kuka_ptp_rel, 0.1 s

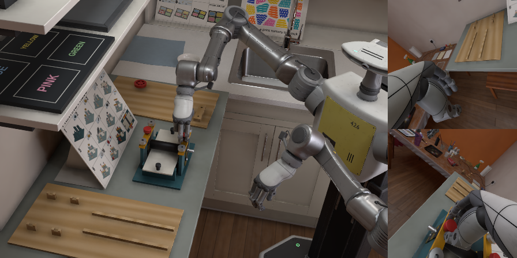R joints 95 101 -94 126 109 -43 -9, 535 -362 150, -2 -1 -100, 68 74 -2, 22, tips 15 32 134, 26 70 135, 6 69 135, -11 44 62. L joints 83 50 -64 140 62 -101 101, 526 58 183, 0 -1 -100, -100 2 0, 30, tips 15 -28 134, 25 -74 135, 7 -73 135, -11 -74 131. Torso joints 728. Base. Camera 1345 787 1235, -48 -64 -60, -83 56 6

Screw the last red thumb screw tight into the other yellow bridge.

R: PTP_REL {A1 -1.10, A2 0.27, A3 -0.31, A4 2.85, A5 -11.76, A6 -1.56, A7 17.22}
R: GRIP(6.9)
R: SET_thumb({thumb_x 0.0, thumb_y -1.1, thumb_z 0.6})
R: SET_middle({middle_x -0.6, middle_y 0.5, middle_z 1.3})
